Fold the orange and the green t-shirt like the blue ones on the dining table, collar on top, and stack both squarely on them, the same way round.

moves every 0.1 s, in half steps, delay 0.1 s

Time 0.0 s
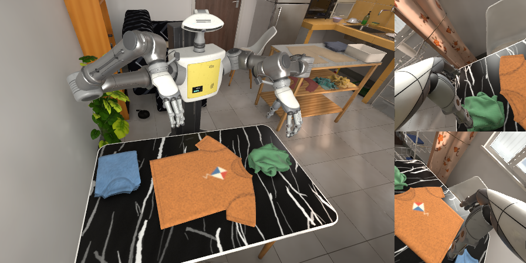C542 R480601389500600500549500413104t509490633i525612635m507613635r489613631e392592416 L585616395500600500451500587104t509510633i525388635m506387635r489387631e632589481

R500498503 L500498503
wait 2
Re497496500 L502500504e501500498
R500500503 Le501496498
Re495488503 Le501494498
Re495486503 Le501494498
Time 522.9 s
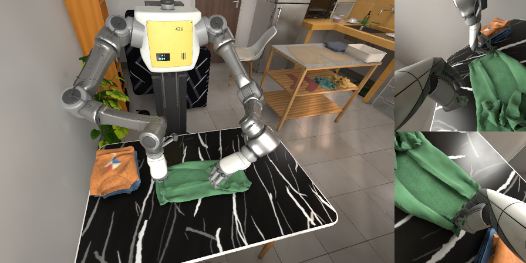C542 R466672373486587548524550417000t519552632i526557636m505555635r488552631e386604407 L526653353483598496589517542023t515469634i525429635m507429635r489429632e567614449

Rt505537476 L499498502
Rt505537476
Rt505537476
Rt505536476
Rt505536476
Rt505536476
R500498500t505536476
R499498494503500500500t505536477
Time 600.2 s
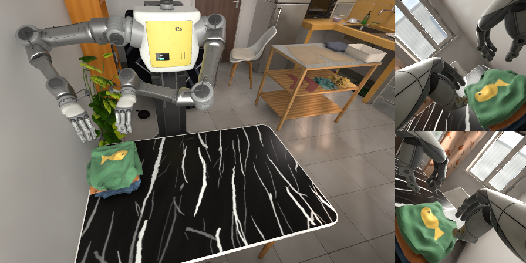C542 R396632385526590466561457433026t515530634i525572635m507572635r488572632e313573482 L428632397506591459492541591025t515470634i525428635m507429635r489428631e510610436

R515472450512506505500 L523472457515500504500e528446469
R515472450511508509500 L523474457515500504500e528444469
R514470452510508510500 L523474457513500503500e526446472
R514470455508508509500 L523472457514500501500e521458481
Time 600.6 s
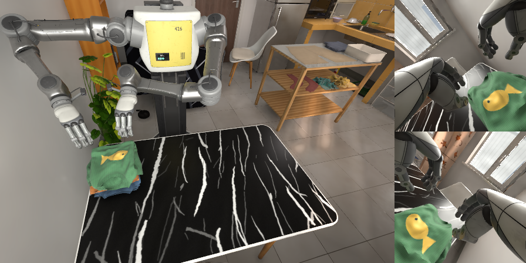C542 R399627375523594473559465427026t515530634i525572635m507572635r488572632e316559465 L432627389503595468491533594025t515470634i525428635m507429635r489428631e516599429

R512470453508508509500 L521472458514500501500e517470488
R514474455509508508500 L520474460514500501500e513476490
R510482472508506506500 L514484473509500502500
R506492492502502504500 L508492491
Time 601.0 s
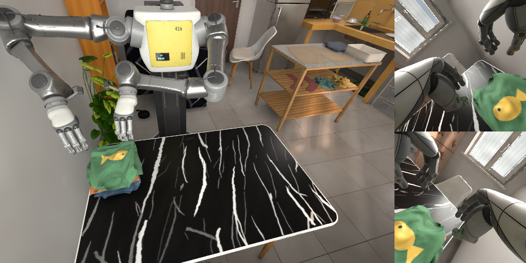C542 R401622364515597480556475421026t515530634i525572635m507572635r488572632e320550453 L436622378502598479491521597025t515470634i525428635m507429635r489428631e520591425

hold
hold
R489514504503508500500t500498500i500502500m500502500r500502500 L512516502503494503500t500502500i500499500m500498500r500498500
R477532502508516499500t499494500i500506500m500505500r500506500 L525532497508490506500t499505500i500495500m500495500r500495500
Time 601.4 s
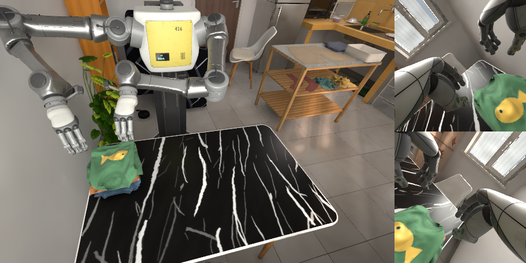C542 R401622363514597480555476420026t515530634i525572635m507572635r488572632e321550452 L437622378502598480491520597025t515470634i525428635m507429635r489428631e521591425

R472538503510520498500t499491500i500509500m500508500r500509500 L531538497509488508500
R473536504508520499500m500507500 L530538498509486508500
R472536506508522499500t499496500 L528538500508486506500
R471536504508522499500 L528538497508488506500e515522510
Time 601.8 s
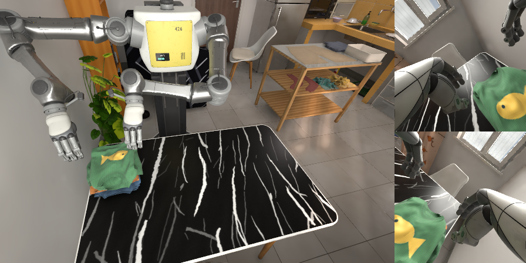C542 R395630364512598485542481411044t514521634i525581635m507581635r488581632e320553453 L443630377498599487480513597035t514475634i525423635m507424635r489423631e524597428

R471538504510520500500 L528538497509488508500e517520511
R472538503510520500500 L530538498509486508500e515524513
R472536503508520499500 L530538498508486506500e513524513
R473538504508520499500 L528538497508488506500
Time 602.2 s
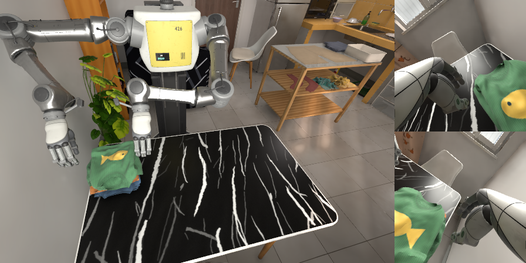C542 R388639364511599491527488405045t514520634i525581635m507581635r488582632e320556453 L448639376494600493470505595035t514475634i525423635m507424635r489423631e528602430

R479542504508514499500 L521540499505490507500
R487548503506510499500 L514546501502494504500
R495550503 L507550501502498501500
R500552503 L503554503
